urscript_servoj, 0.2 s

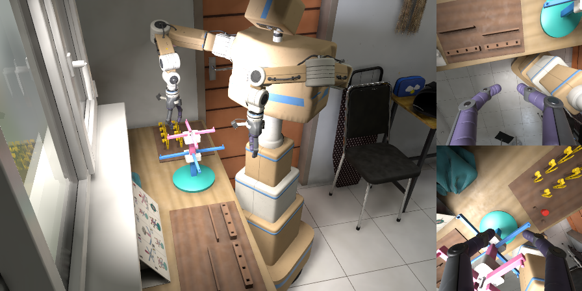R joints 116 60 -129 129 -69 -1 -39, 288 -366 268, 0 1 -100, -97 -23 0, 48, tips 0 -33 146, 0 32 147. L joints 115 12 -108 106 -71 19 -133, 356 119 350, 0 -1 -100, -72 -70 0, 27, tips 0 22 146, 0 -22 147. Torso joints 597. Base. Camera 1355 735 1177, -65 -51 -57, -62 79 -1
servoj([2.0219, 1.0437, -2.2546, 2.2429, -1.2013, -0.0092, -0.6775]) # right
rq_move(157) # right
set_thumb([0.000, -0.033, 0.146]) # right
set_index([0.000, 0.032, 0.147]) # right
servoj([2.0039, 0.2067, -1.8858, 1.8434, -1.2364, 0.3355, -2.3146]) # left
rq_move(200) # left
set_thumb([0.000, 0.022, 0.146]) # left
set_index([0.000, -0.022, 0.147]) # left
set_torso([0.597])
set_base([0.000, 0.000, 0.0000])

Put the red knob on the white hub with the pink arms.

servoj([1.8795, 1.2166, -2.2461, 2.2870, -1.2010, -0.1728, -0.8022]) # right
rq_move(172) # right
set_thumb([0.000, -0.032, 0.146]) # right
set_index([0.000, 0.033, 0.147]) # right
servoj([2.0033, 0.2061, -1.8867, 1.8427, -1.2365, 0.3350, -2.3151]) # left
rq_move(199) # left
set_base([0.000, 0.000, 0.0003])
